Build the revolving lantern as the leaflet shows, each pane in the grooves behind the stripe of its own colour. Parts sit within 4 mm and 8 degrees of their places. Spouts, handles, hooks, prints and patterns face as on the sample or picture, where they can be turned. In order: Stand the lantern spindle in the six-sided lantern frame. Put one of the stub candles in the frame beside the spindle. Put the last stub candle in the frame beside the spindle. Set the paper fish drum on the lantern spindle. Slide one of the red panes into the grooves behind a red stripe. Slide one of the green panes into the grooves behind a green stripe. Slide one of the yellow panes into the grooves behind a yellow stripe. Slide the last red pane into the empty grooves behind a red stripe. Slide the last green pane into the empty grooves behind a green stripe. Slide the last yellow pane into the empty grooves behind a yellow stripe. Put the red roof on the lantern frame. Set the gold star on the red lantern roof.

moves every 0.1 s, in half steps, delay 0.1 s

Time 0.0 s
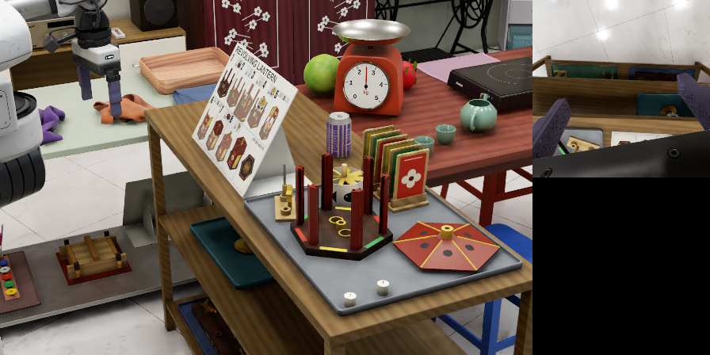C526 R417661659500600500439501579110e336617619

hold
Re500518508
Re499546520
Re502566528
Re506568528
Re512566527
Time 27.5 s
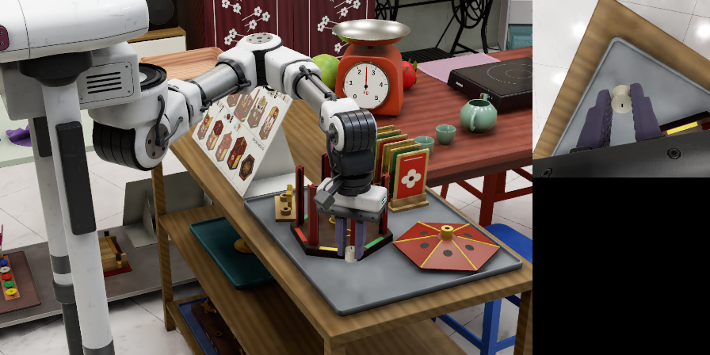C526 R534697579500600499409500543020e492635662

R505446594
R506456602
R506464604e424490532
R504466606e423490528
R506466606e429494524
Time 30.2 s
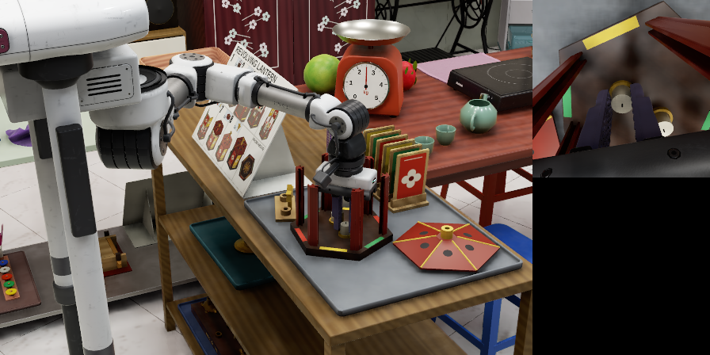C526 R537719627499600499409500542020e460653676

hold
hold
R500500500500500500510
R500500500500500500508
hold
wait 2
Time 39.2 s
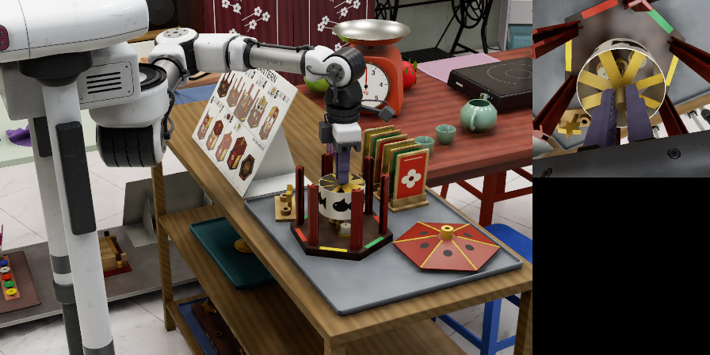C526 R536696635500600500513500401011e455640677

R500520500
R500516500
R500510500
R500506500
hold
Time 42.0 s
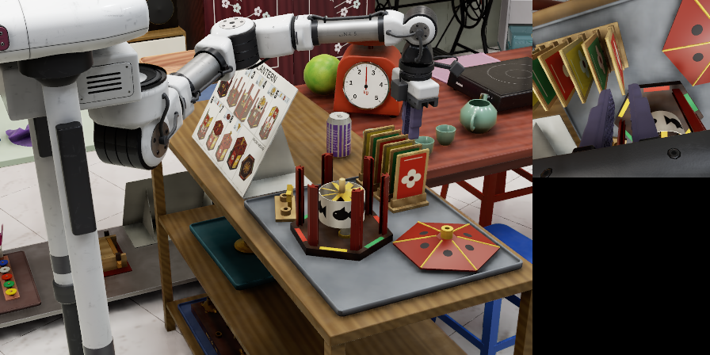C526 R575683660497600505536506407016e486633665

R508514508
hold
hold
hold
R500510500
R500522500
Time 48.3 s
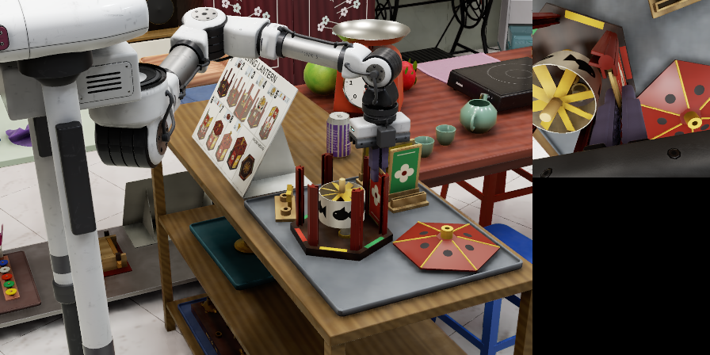C526 R554697640500600500597500526004e469629672

R500500500500500500500
hold
R500492502
R500478502
R502454504500496500500
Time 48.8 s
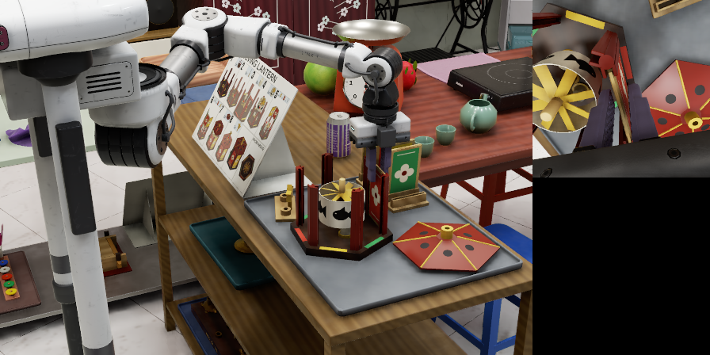C526 R554696640500600500597500526016e469628672

R507426510500488500500e497460490
R517410521500474498500e501450486
R530406536502458496500e507454484
R541420552502440496500e517462481
R548440564504428496500e529490486
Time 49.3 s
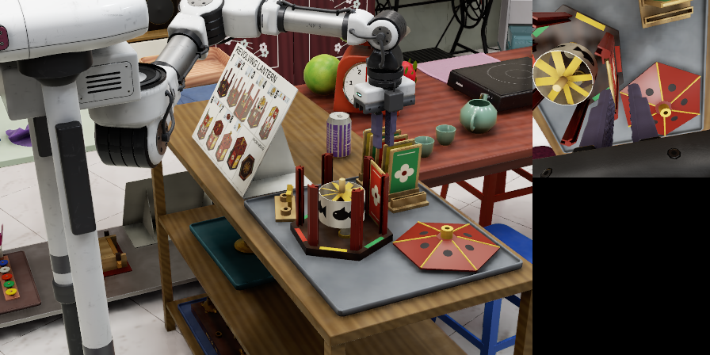C526 R559675646502600501588498548016e470617668

R548464567504422496500e535504488
R544484564504420498500e535502486
R537500556504420498500e535498484
R531518546504420498500e531500486
R522538539504420498500
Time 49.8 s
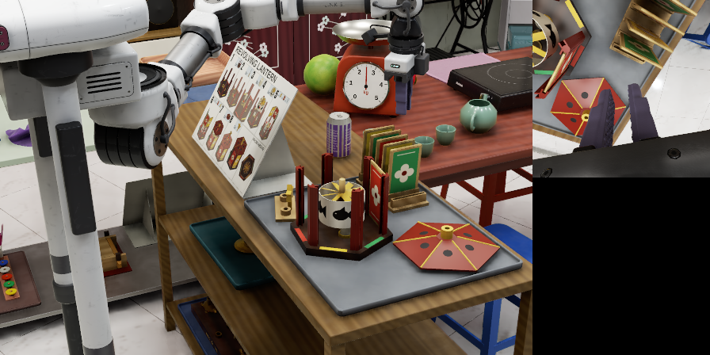C526 R571669662502600505533494594016e479618665

R516556529504420500500
R507568520502428500500
R501568512502440500500e512520501
R498554506500456500500
R500532502500474500500
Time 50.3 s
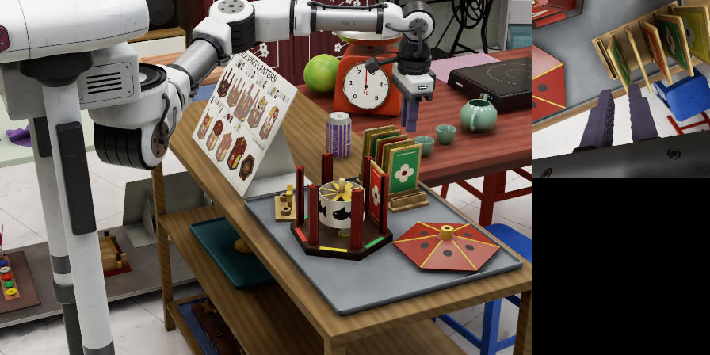C526 R573684668498600507470492595016e484623664

R500514500500488500500
R500504500
hold
hold
hold
R498508500
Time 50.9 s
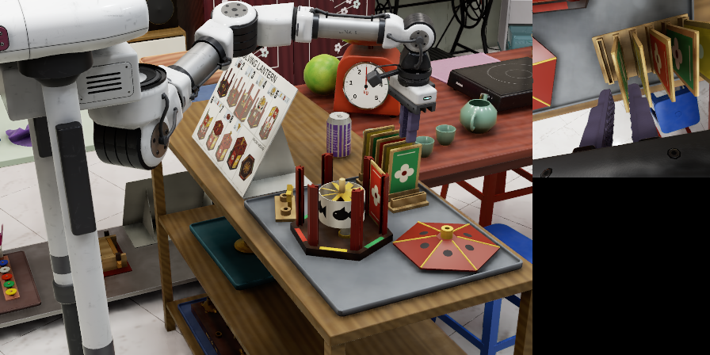C526 R573687668497600507462492592016e484624664

R498516500
R498528502
R500538502
R500542502
R500536502
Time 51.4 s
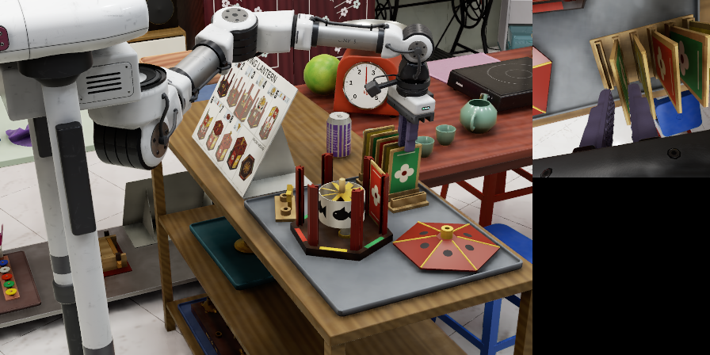C526 R573695668497600507462492592016e484628666

R498524502
R500514502e500500500
R500506502
hold
hold
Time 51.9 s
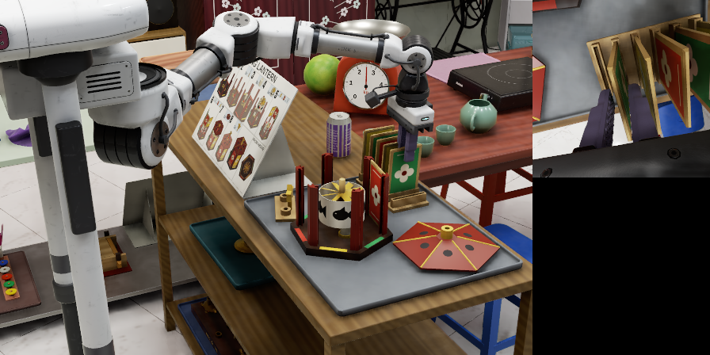C526 R573699669497600507462492592016e484630666

R500500500500500500484
hold
hold
hold
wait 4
R500494500
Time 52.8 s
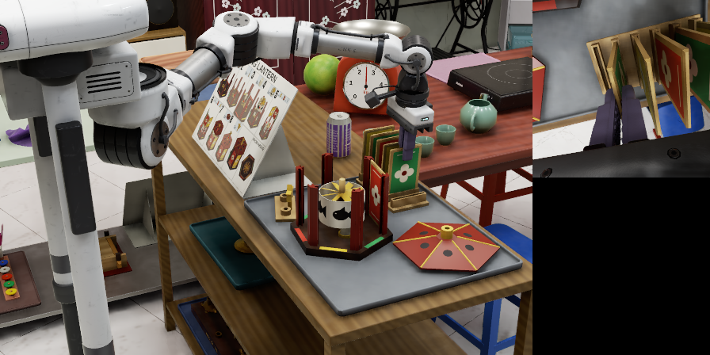C526 R573699669497600507462492592004e484630666

R500484498
R502470498
R502460496
R502444494
R502424492e497458488
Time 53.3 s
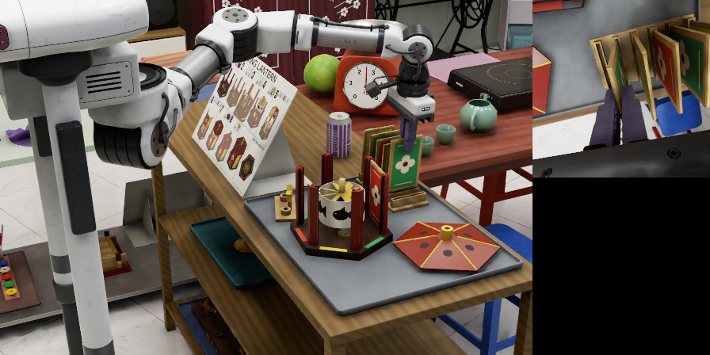C526 R573690668497600507462492592004e484626665

R497408486500498500500
R493402474500496500500
R484408459498492500500
R475420441496486500500
R464438426496482498500e472476504
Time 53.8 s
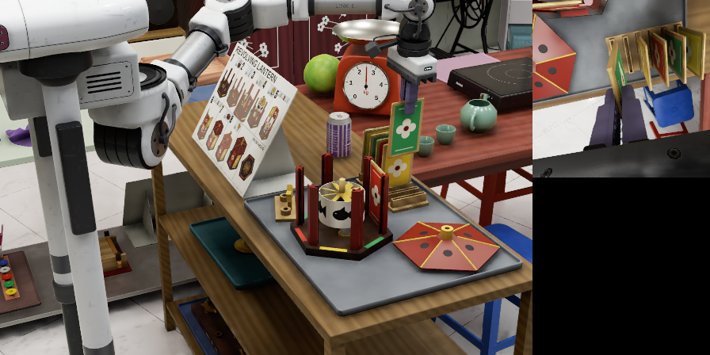C526 R570666659497600506457494590004e481614662

R457458416496478498500
R453476410496478498500e469494512
R451486407496476498500e473504514
R451494407494476498500e475500511
R451496407494476498500e478494505
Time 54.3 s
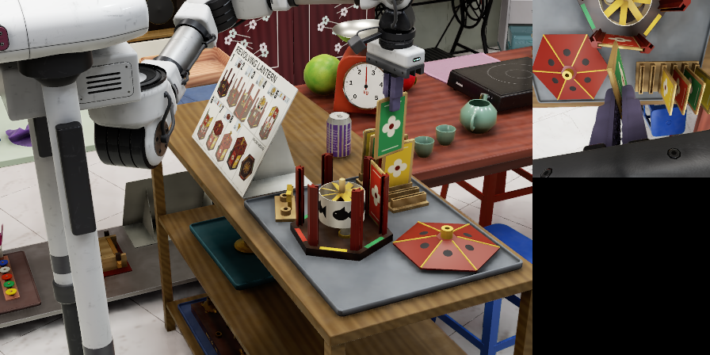C526 R557659636499600502439497579004e473612665

R455498418496478498500e486508509
R466506436496484498500e497520510
R480512459496490498500e498516508
R491516480498494500500
R498510494
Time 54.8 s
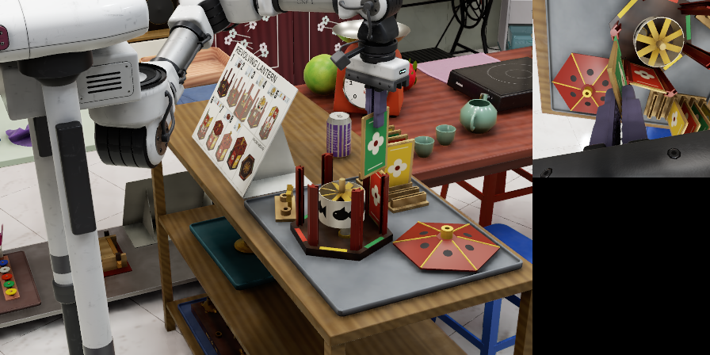C526 R549661621500600500429500571004e471614667

hold
hold
hold
R500508500
R500516500
R500522500
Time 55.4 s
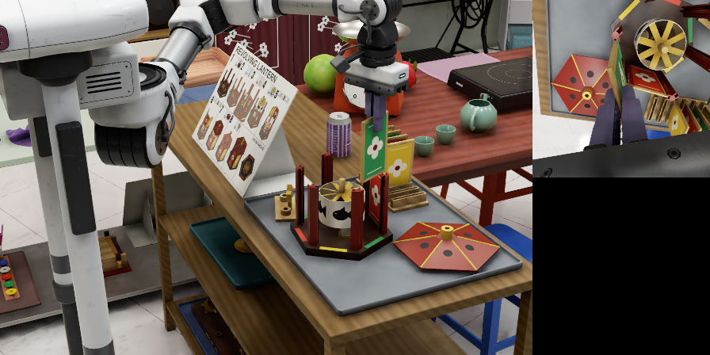C526 R549663621500600500429500571004e471615667

R500526500
R500534500
R500544500
R500562500e500524508
R500576500e502528508
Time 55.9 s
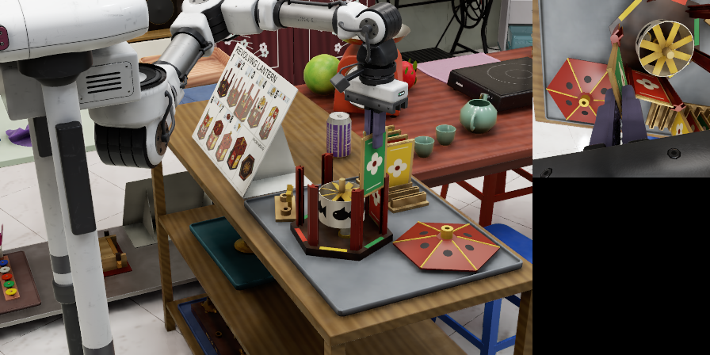C526 R549676621500600500429500570004e471620669

R500582500e503536510
R500582500e505540510
R500574500e504536508
R500562500e504530506
R500540500e502520504
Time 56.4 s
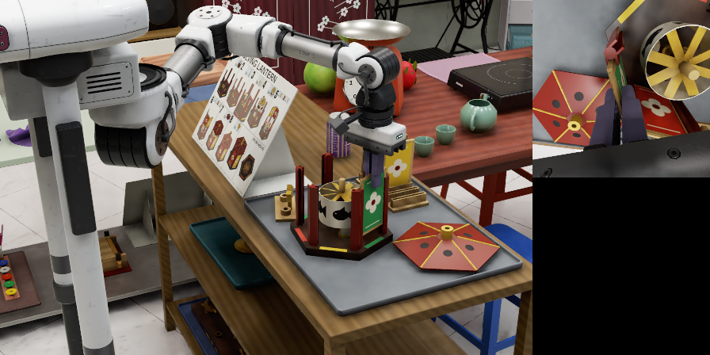C526 R549694621500600500429500570004e473629671

R500520500e500508502
R500508500
hold
R500500500
hold
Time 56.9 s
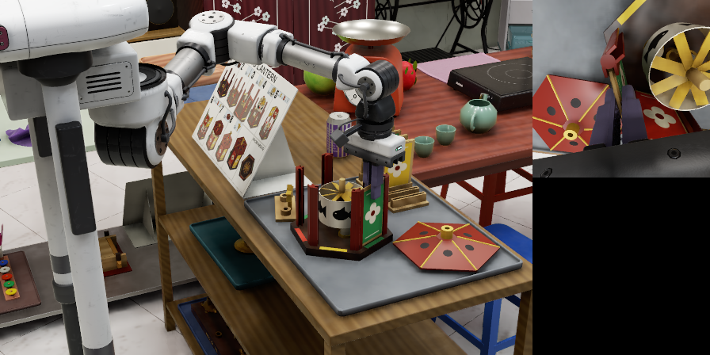C526 R549697621500600500429500571004e473630671

R500500500500500500512
hold
hold
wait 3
R500498500
R500488500
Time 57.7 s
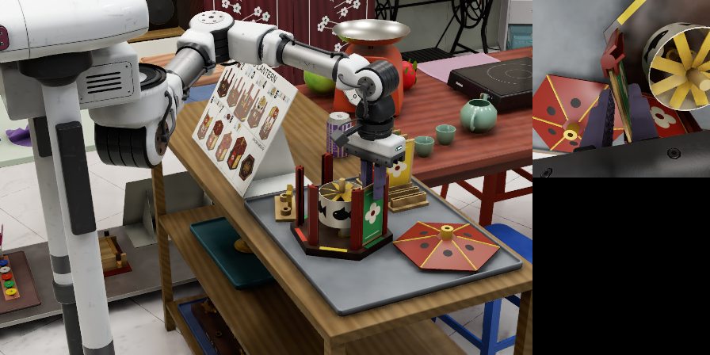C526 R549697621500600500429500570016e473630671

R500474502
R502448508500502500500
R505426518500504500500
R514418537502508502500e494462492
R523428559502512502500e496468492
